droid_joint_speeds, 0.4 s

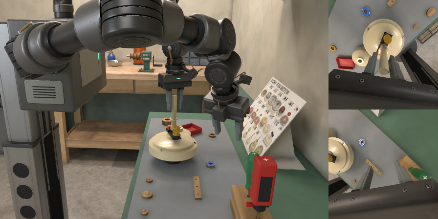R joints 112 38 -116 100 -53 14 -81, 587 -212 228, 18 33 -93, 84 -54 -3, 54. L joints 127 -5 -122 111 -46 23 -34, 425 2 231, 0 0 -100, -85 -53 0, 29. Torso joints 751. Base. Camera 463 -956 539, -7 95 -32, 100 8 2

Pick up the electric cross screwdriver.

[0.18, -0.16, -0.15, -0.53, -0.47, 0.35, 0.10, 0.46, 0.13, -0.08, -0.18, 0.02, 0.26, 0.03, -2.01, 0.73, -0.001, 0.000, 0.000, 0.000]
